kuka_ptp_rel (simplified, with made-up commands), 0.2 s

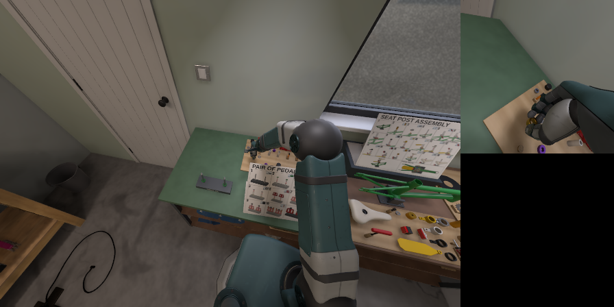R joints -30 45 99 6 4, 565 312 126, -13 -2 -99, 89 44 -13, 9, tips 14 35 124, 24 59 126, 6 61 124. Torso joints 713. Base. Head 25 52. Camera 9 205 858, 56 26 -79, 42 -91 0

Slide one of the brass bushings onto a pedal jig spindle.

PTP_REL {A1 -4.36, A2 -1.10, A3 0.76, A4 0.09, A5 -0.23}
GRIP(0.0)
